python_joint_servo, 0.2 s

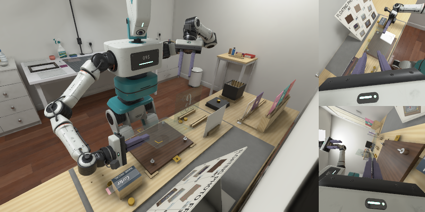R joints 27 57 -35 73 -33 84 -21, 447 -242 121, 3 99 -12, 19 -12 -98, 4. L joints 109 43 -72 120 -77 77 27, 406 37 348, 33 -49 -81, -83 -56 0, 40. Torso joints 343. Base. Camera 864 -563 626, -61 58 -53, 68 74 3
right.servo_j([0.480, 1.003, -0.609, 1.282, -0.568, 1.470, -0.366])
right.gripper.move(0.004)
left.servo_j([1.911, 0.752, -1.248, 2.086, -1.342, 1.345, 0.467])
left.gripper.move(0.040)
torso.move(0.343)
base.move(0.000, 0.000, 0.000)

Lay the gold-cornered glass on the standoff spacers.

right.servo_j([0.486, 1.024, -0.641, 1.254, -0.550, 1.496, -0.245])
right.gripper.move(0.000)
left.servo_j([1.911, 0.753, -1.248, 2.088, -1.342, 1.345, 0.468])
